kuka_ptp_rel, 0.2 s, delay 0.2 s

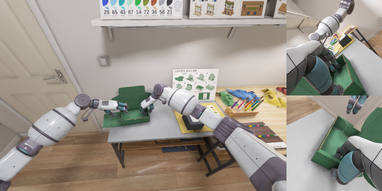R joints 61 31 -57 80 80 -72 -59, 695 -84 827, 2 -10 -100, -5 99 -10, 4, tips 21 48 150, 31 70 151, 6 73 151. L joints 41 45 -37 100 104 -56 -72, 626 121 929, 19 -42 -89, -2 90 -43, 71, tips 21 -12 153, 29 -103 154, 6 -103 155. Torso joints 540. Base. Camera 145 -6 1525, 74 -6 -67, -8 -100 0

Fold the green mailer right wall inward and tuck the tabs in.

R: PTP_REL {A1 0.13, A2 0.06, A3 0.04, A4 0.17, A5 -0.02, A6 -0.05, A7 0.11}
R: GRIP(0.0)
L: PTP_REL {A1 1.65, A2 -0.18, A3 -2.67, A4 2.68, A5 -6.61, A6 1.45, A7 5.25}
L: GRIP(49.8)
L: SET_thumb({thumb_x 0.0, thumb_y -4.0, thumb_z 0.0})
L: SET_index({index_x 0.0, index_y 3.4, index_z 0.0})
L: SET_middle({middle_x 0.0, middle_y 3.4, middle_z 0.0})
